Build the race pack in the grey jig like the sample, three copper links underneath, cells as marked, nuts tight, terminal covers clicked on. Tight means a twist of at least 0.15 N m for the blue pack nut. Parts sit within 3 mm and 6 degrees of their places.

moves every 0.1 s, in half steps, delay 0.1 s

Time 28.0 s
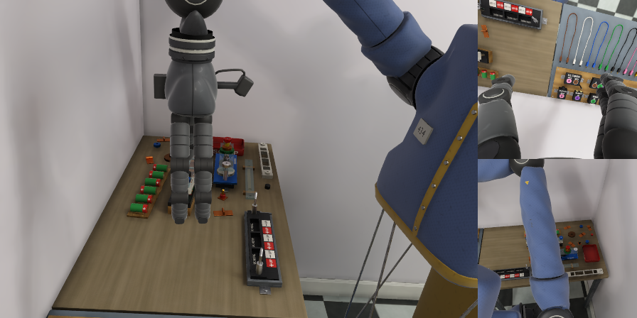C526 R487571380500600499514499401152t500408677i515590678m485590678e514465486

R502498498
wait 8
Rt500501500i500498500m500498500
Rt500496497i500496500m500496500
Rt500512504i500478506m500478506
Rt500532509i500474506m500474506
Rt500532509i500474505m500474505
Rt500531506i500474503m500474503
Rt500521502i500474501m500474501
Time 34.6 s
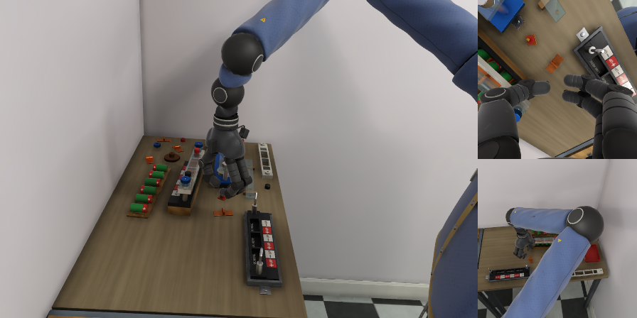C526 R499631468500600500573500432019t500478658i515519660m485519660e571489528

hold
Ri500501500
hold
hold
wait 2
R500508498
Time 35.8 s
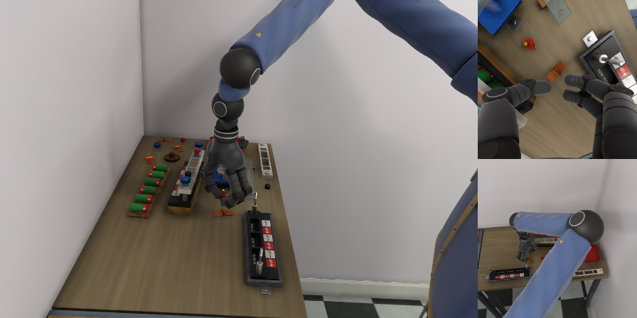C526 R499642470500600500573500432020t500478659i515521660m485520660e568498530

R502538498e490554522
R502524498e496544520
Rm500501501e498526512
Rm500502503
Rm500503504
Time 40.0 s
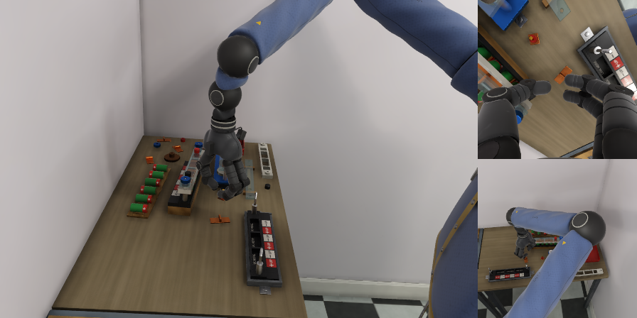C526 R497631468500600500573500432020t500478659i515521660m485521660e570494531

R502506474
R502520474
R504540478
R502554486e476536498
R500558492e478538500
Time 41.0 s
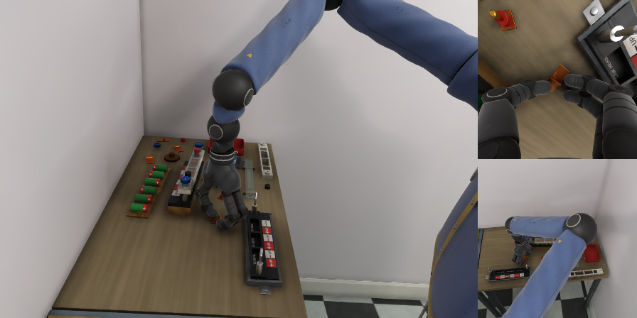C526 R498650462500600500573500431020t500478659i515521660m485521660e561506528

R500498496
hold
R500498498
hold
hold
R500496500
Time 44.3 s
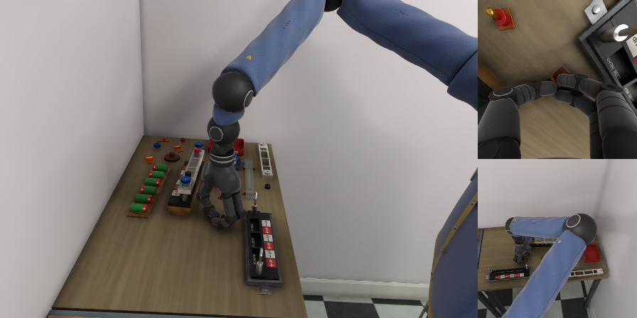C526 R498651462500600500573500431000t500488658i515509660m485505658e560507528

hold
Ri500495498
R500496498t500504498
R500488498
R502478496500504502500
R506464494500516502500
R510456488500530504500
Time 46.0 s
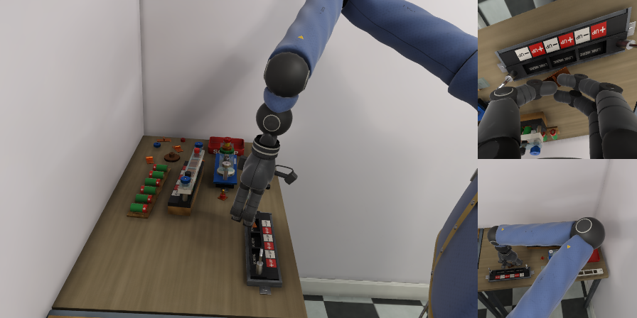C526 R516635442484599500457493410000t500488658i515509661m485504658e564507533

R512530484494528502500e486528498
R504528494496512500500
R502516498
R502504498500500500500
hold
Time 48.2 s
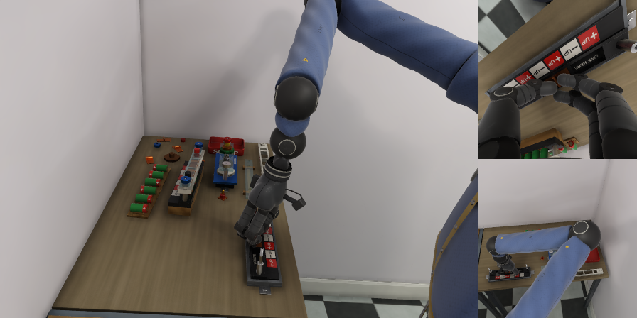C526 R520645440481598500443489418000t500488658i515509660m485504658e561515533

hold
hold
hold
hold
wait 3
R502496496t500503499
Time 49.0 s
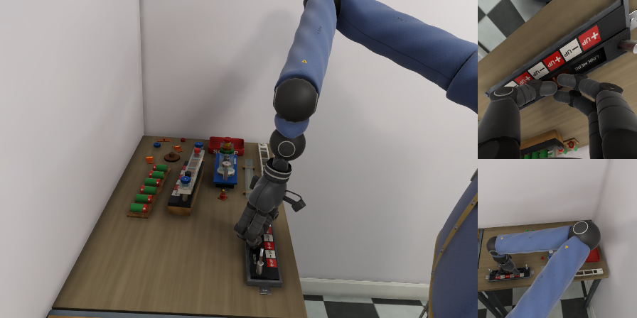C526 R520646440481598500443489418000t500488658i515509660m485504658e561515533

Rt500501500i500497499
R500496498t500499500i500501500
Rt500498500i500502500m500502500
Rt500497500i500504500m500504500
Rt500492500i500509500m500512501
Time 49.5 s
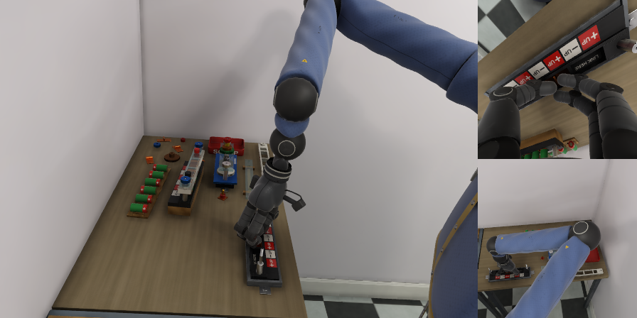C526 R520646440481598500443489418000t500486658i515510660m485505658e561515533

Rt500494500m500512502
hold
Rt500501500i500500499m500502501
R502490498t500496501i500503500m500505501
R502474498m500504500
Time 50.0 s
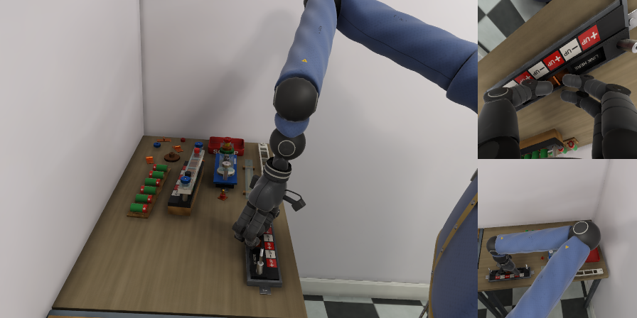C526 R520645440481598500443489418014t500481658i515517660m485517660e562515533

R498448500t500497500
R494422506
R482410524e548440515
R465414541
R449432561500500498500
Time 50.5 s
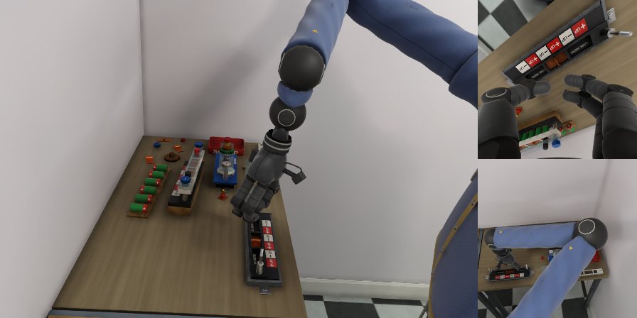C526 R515625445481598500444489418020t500478659i515520660m485520660e572501537

R437454579
R427474591502496498500e541500533
R424486595502492500500e534506527
R422490595502492500500e526512524
R422492597502490498500e516514520
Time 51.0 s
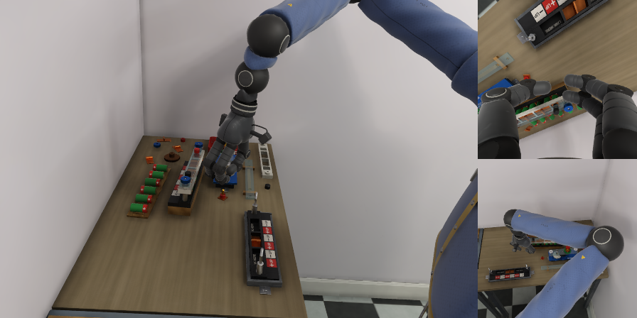C526 R498618468483598499447490416020t500478659i515520660m485520660e581501544

R422494597502488498500e508512512
R422494597502488500500e502510506
R422494597502488500500e494510500
R424494597502488500500e484510494
R422492597504488500500e476510488
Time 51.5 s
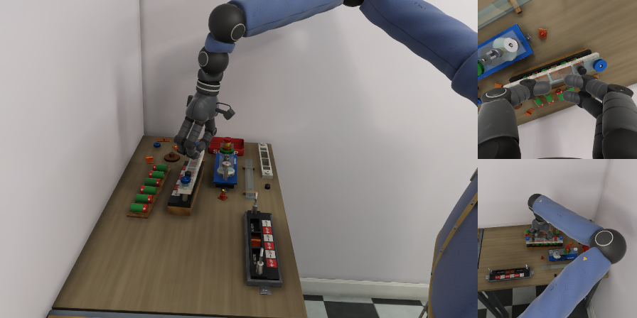C526 R474617499485599497458491410020t500478659i515520660m485520660e582503545

R422492599504490500500e468510481
R422492597502490500500e460512475
R422492597502490500500e452516469
R422496595504492500500e445520463
R422502593504494500500e437528457
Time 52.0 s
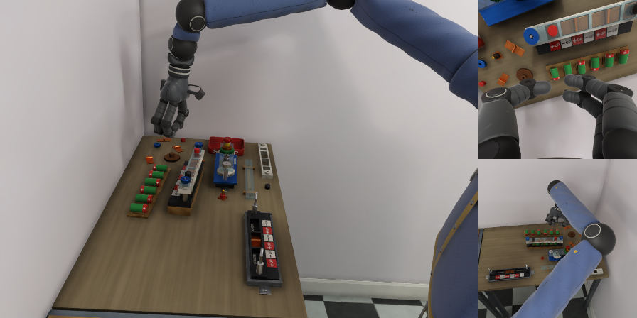C526 R452615527487599496467492406020t500478659i515520660m485520660e571506538

R429520585e435542457
R439542573502500502500e437556461
R455564555
R469580534
R484574516
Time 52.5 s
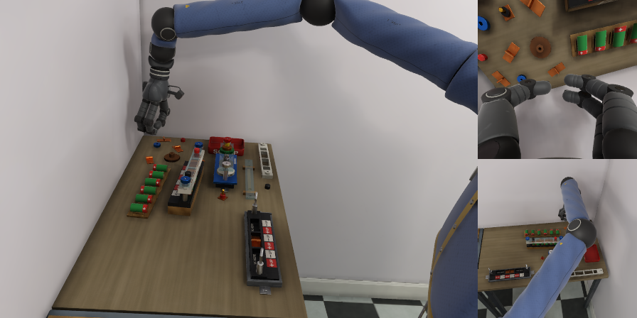C526 R438629546488599495468491406020t500478659i515520660m485520660e556520529

R494552502e484556500
R500526496e492542504
Re494526500
hold
hold
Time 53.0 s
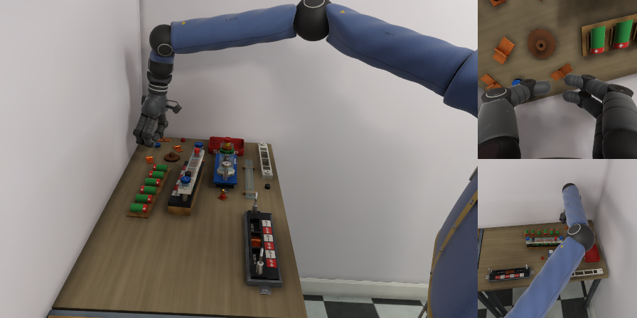C526 R437637547487599496468492406020t500478659i515520660m485520660e555527531

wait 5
R502496496
hold
R502496496
hold
hold
R498504492500500502500
R492512488498500504500
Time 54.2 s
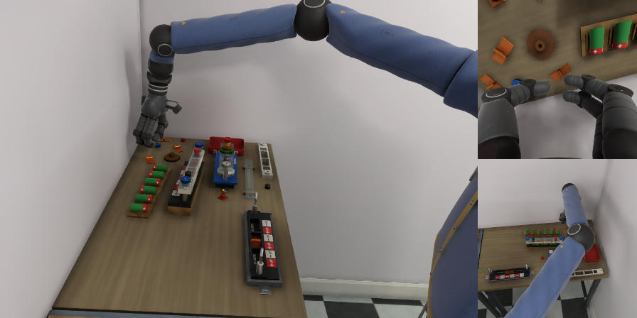C526 R437637547487599496468492406020t500478659i515520660m485520660e555527531

R490524484496498508500
R488534484496498512500
R496542492496498510500
R500540496
R500532496498500504500
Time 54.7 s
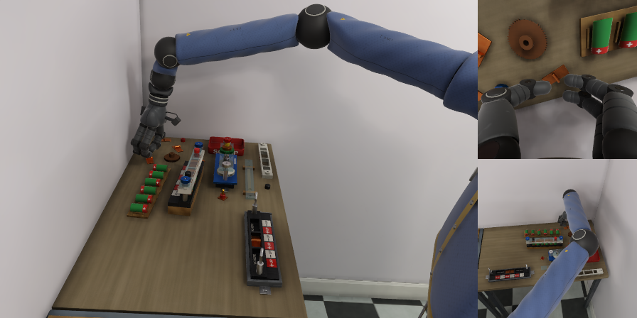C526 R434647544480598493470487405020t500478659i515520660m485520660e558534535

R500520496
R502508498
hold
hold
R502502498t500499502
Rt500504502i500496500m500496500
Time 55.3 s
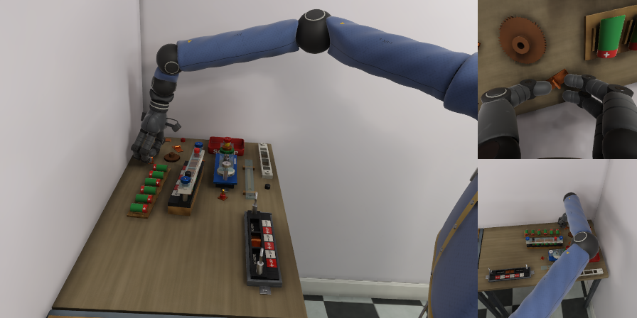C526 R434650544479597492470486406019t500479657i515520660m485520660e559536536

Rt500505501i500495500m500495500
R502500496i500495500
Ri500495500m500495500
Rt500502501i500495500m500495500
Rt500502501i500495500m500495500
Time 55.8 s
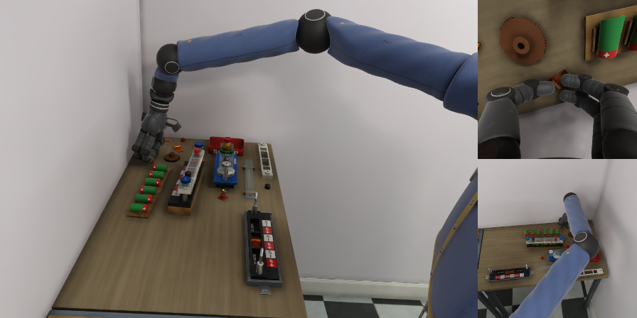C526 R434650544479597492470486406006t500484658i515513660m485513660e559536536

Rt500500501i500496501m500495500
Rt500498500i500496500m500495500
Rt500499500i500501500m500500499
Rt500502499i500500499m500500499
Rt500504499i500499500m500499499
Rt500504499i500498499m500498499
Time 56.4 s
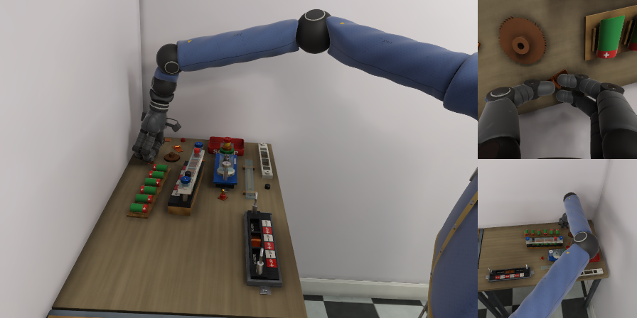C526 R434650544479597492470486406001t500485657i515510659m485509659e559536536

hold
Rt500503499i500498500m500498499
hold
Rt500503499i500497500
Rm500499500
R500498498m500499500
Rt500504498
hold
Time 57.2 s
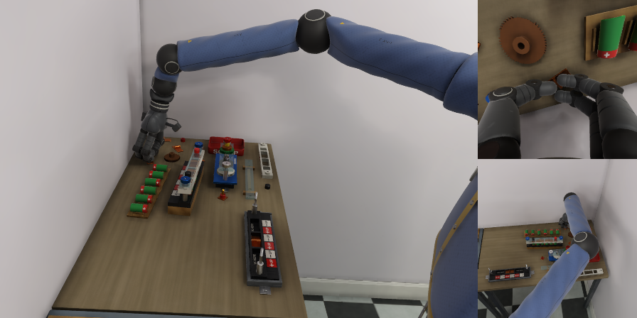C526 R434650544479597492470486406000t500488658i515509659m485506658e559536536

hold
R500488498
R502476496
R504450494t500503499i500496498
R508426492t500501500i500496498m500500501
R520406476e514446502
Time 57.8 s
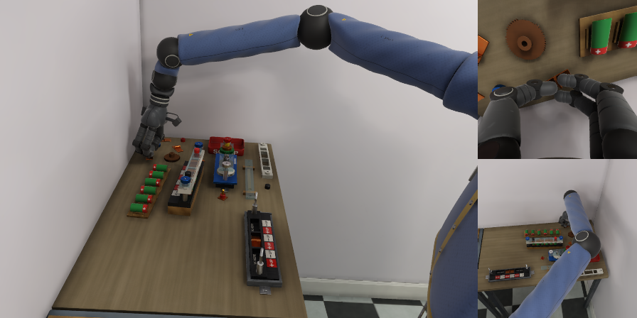C526 R435640543478597492470486406000t500488658i515509660m485506658e561530538

R537400461i500497499m500501501e528434510
R555412443
R571432427i500497498
R581450417500504500500t500502499i500496498m500499500
R585462411500506502500t500503498e561478539
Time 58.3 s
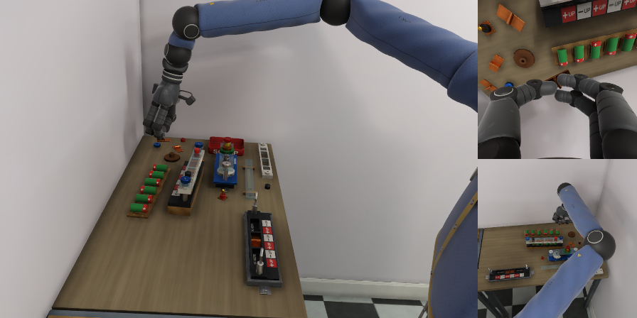C526 R448621529478597493469486406000t500488658i515509660m485506659e573516544

R588470407498508504500m500498499e559480535
R588472405498510504500t500504498i500495497
R588472405498510506500
R590474405498510506500i500494497m500499500e548492525
R590474407498510506500t500504498e540486517
